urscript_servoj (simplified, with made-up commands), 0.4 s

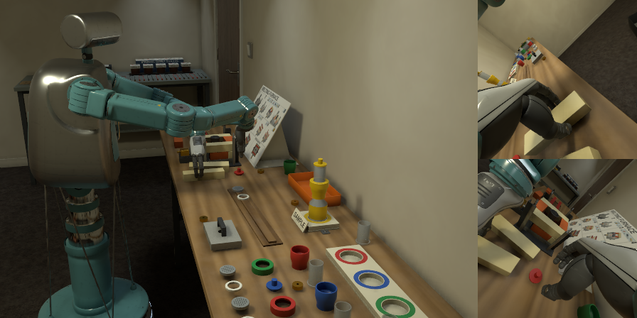R joints 83 20 -73 53 100 -67 -53, 613 -92 103, 0 -1 -100, 20 98 -1, 49, tips 15 15 125, 21 78 126, 4 79 125. L joints 72 13 -83 85 79 -54 -24, 440 -81 30, 0 0 -100, 1 100 0, 40, tips 16 -20 125, 21 -74 125, 4 -75 125. Torso joints 291. Base. Camera 182 -1869 699, 22 92 -32, 97 -23 -1
right: servoj([1.4517, 0.3464, -1.2742, 0.9318, 1.7504, -1.1688, -0.9261])
right: rq_move(126)
right: set_thumb([0.015, 0.015, 0.125])
right: set_index([0.021, 0.078, 0.126])
right: set_middle([0.004, 0.079, 0.125])
left: servoj([1.2622, 0.2218, -1.4500, 1.4912, 1.3761, -0.9455, -0.4144])
left: rq_move(149)
left: set_thumb([0.016, -0.020, 0.125])
left: set_index([0.021, -0.074, 0.125])
left: set_middle([0.004, -0.075, 0.125])
set_torso([0.291])
set_base([0.000, 0.000, 0.0000])

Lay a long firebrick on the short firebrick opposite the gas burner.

left: rq_move(201)
left: set_thumb([0.017, -0.042, 0.119])
left: set_index([0.021, -0.060, 0.122])
left: set_middle([0.004, -0.067, 0.124])
set_base([0.000, 0.000, -0.0001])
